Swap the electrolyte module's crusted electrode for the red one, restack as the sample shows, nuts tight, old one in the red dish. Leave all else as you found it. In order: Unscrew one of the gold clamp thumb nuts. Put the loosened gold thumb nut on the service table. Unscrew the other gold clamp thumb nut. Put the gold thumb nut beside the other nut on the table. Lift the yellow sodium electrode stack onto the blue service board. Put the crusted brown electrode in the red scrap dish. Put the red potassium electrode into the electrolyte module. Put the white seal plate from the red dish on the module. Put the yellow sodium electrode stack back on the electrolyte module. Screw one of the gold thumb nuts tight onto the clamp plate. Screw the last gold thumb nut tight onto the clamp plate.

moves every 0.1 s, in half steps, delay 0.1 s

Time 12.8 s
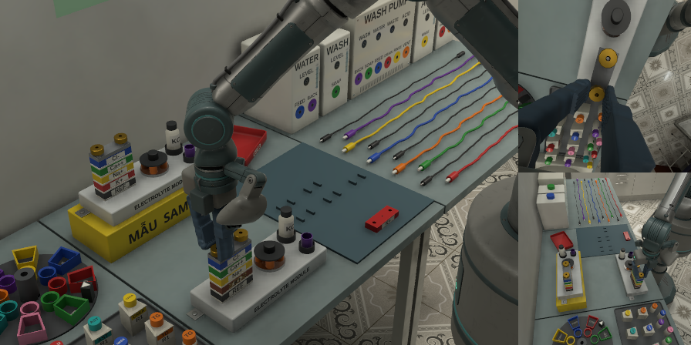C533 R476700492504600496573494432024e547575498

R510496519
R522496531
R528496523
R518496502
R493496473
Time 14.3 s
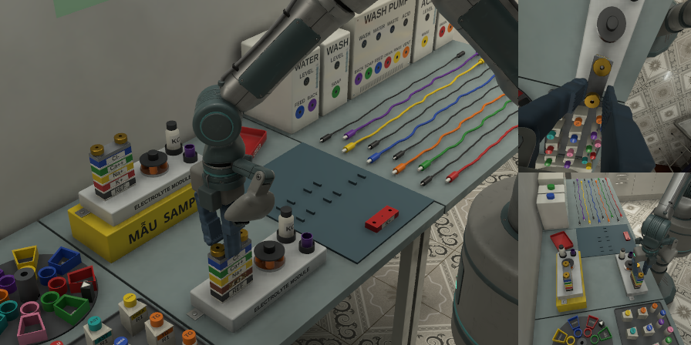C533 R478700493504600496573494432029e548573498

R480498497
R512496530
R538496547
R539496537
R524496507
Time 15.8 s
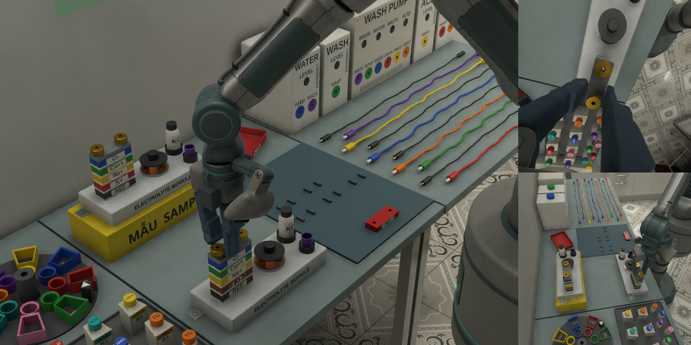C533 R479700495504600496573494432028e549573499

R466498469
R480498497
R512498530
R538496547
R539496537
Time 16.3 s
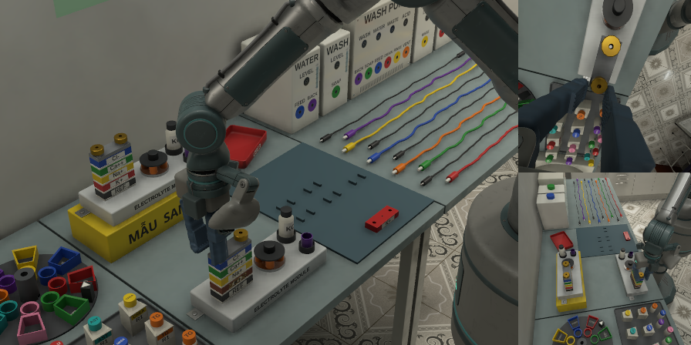C533 R474700490504600496573494432028e546576497

R524496507
R492498472
R469498454
R466498469
R480498497
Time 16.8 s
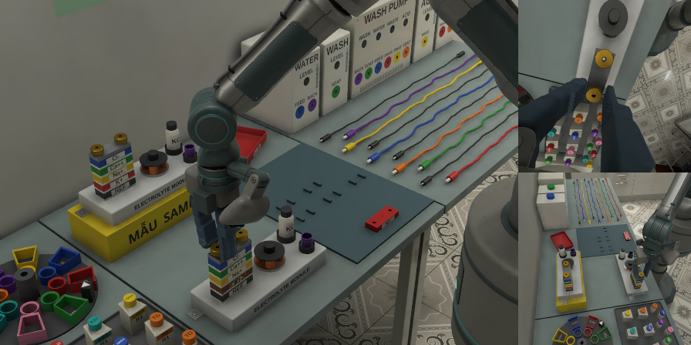C533 R476700491504600496573495432029e547575497

R512496530
R538496547
R539496537
R524496507
R492498472
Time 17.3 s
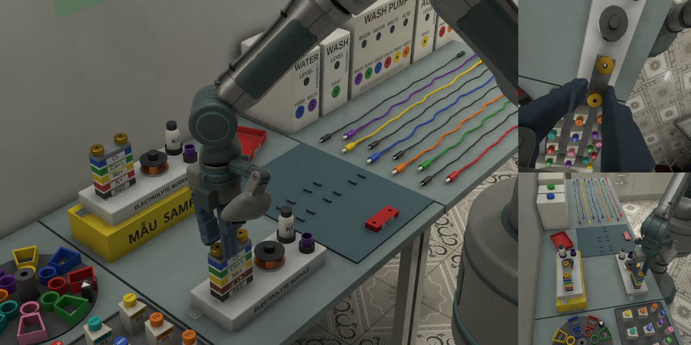C533 R478700495504600496573494432028e548573499

R469498454
R465498467
R482498498
R512496530
R538496547
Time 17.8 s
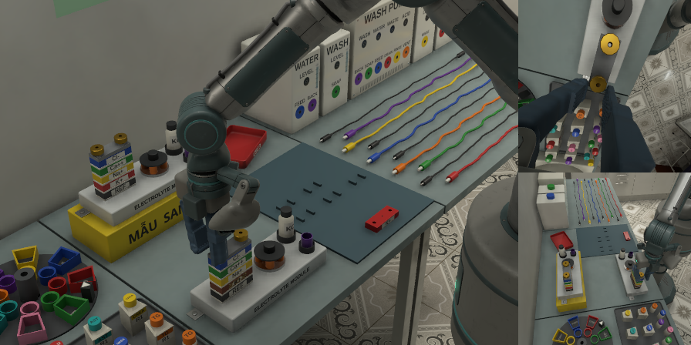C533 R473700489504600496573494432028e546576496

R538496536
R524498507
R493498473
R469498454
R464496468
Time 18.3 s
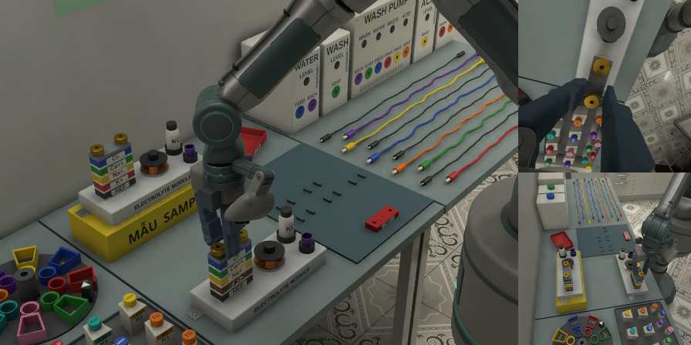C533 R478700493504600496573494432029e548573498

R480498497
R512496530
R539498549
R539498537
R524498507
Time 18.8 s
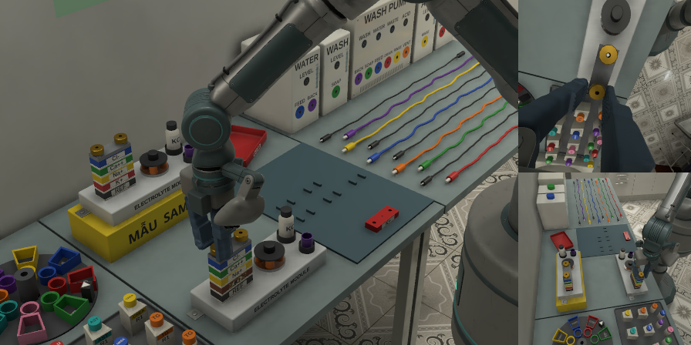C533 R476700493504600496573494432028e547574498

R492498472
R469496454
R466496469
R482498498
R512496530
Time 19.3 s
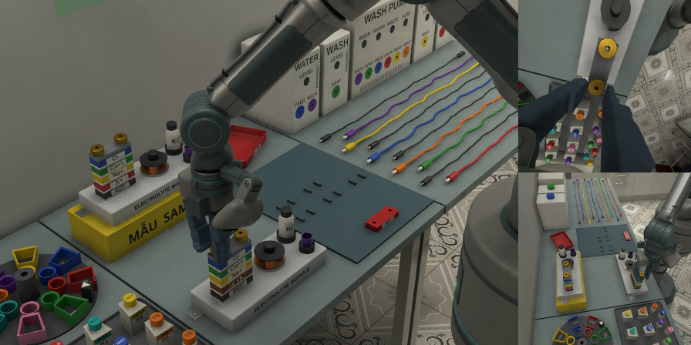C533 R474700489504600496573494432028e546576496

R538496547
R539496537
R524498507
R492498472
R469498454
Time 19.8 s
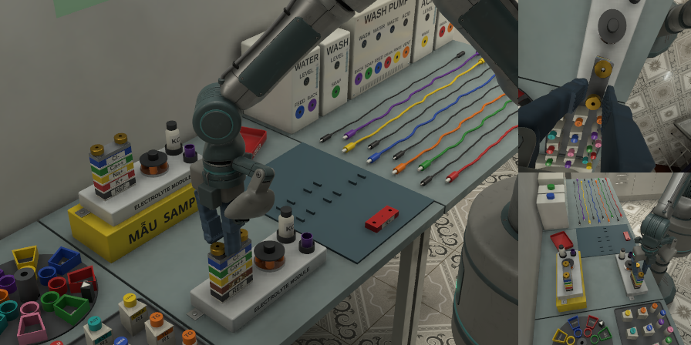C533 R479700495504600496573494432028e549573499

R465498467
R482498498
R511496531
R538496547
R539498534
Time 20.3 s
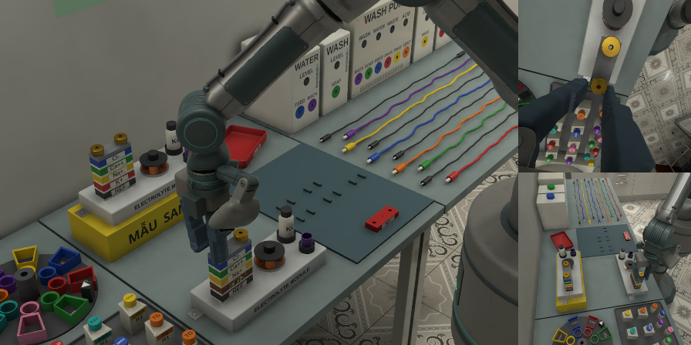C533 R474700491505600496573494432028e546575497

R527498510
R513498493
hold
hold
hold
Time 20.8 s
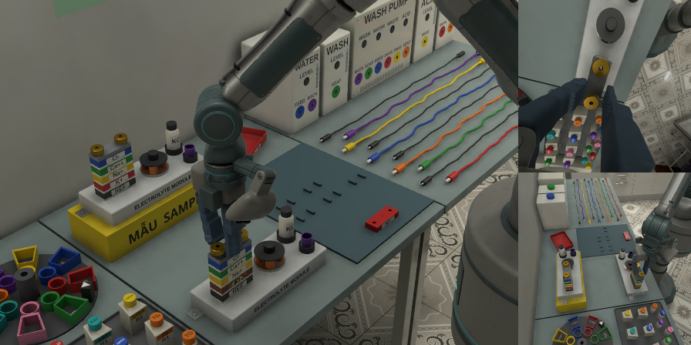C533 R479700494504600496573495432029e549573499

R492498486
R482498476
R482498481503500503500
R492498500506500506500
R500496508
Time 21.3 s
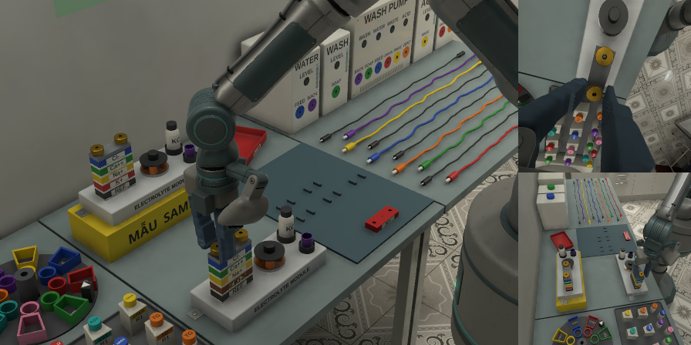C533 R476700491503600497573495432029e548574497

hold
hold
hold
hold
R504498502500500500491
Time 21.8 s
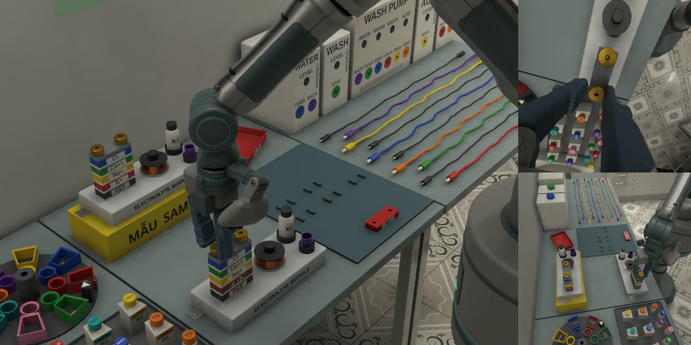C533 R476700492502600499573498432028e548574497

hold
hold
hold
R504498502500484500493
R506498506500458500504
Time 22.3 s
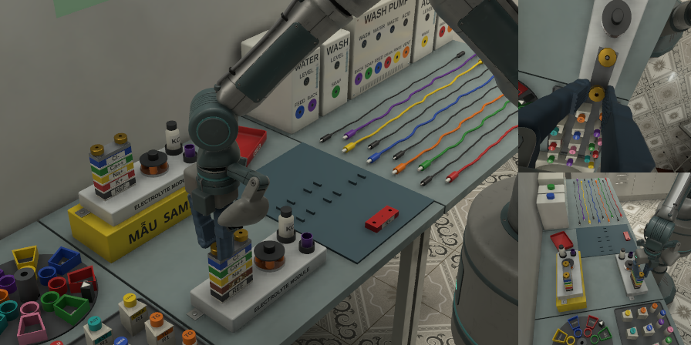C533 R476700492502600499573498432025e548574497

R507496507500440500500
R506496508500434500500
R505496509501436502500
R504494509501436502500
R504494507500448500500
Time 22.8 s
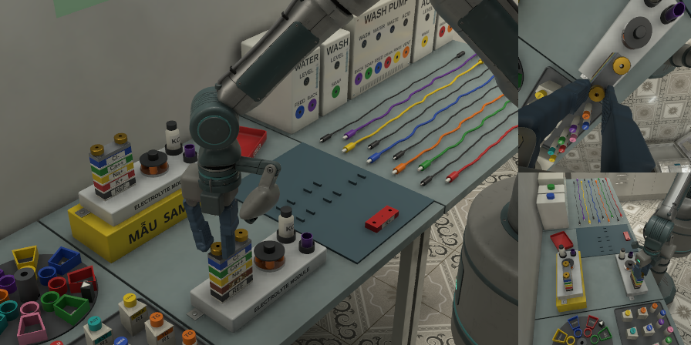C533 R477700494502600499596498472025e549573497

hold
hold
hold
R502480508
R501468518500506500500
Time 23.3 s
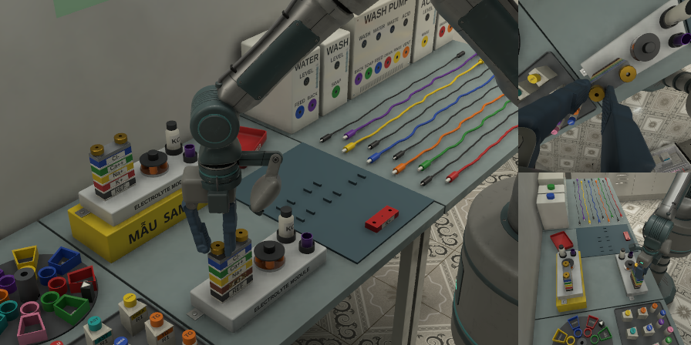C533 R477699495502600500600498495025e549573498

R499470544500516502500
R497486570500526500500
R493496603500536500500
R489498623500544500500
R490498634502548502500
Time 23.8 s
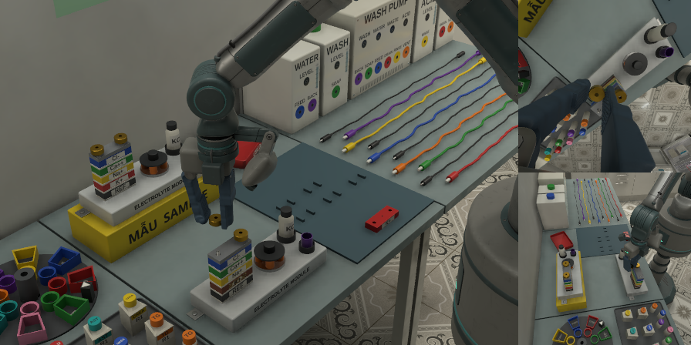C533 R475695511502600499597498475025e550572504

R490498633503548501500
R491510629503546501500
R492526619500544500500
R494554596500536500500
R495576568501524502500
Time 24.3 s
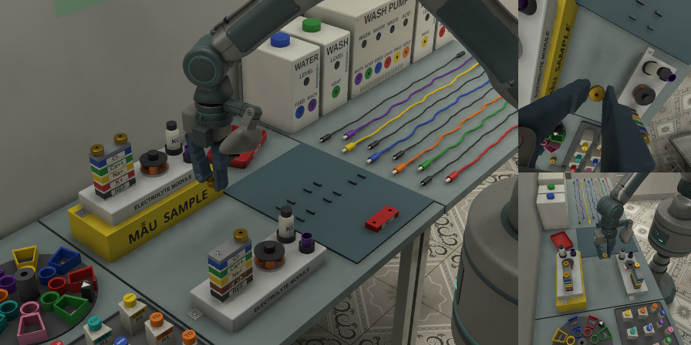C533 R472699543502600498579497439025e546578520

R497592537503512500500
R499594514501506501500
R501594501501502501500
R503592500
R501578499
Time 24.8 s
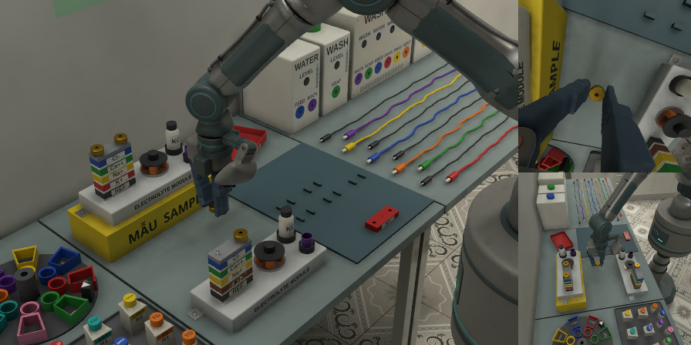C533 R471722550502600498573498432025e537591528

R501562499
R501536499
R503516500
R503502500
R503500500
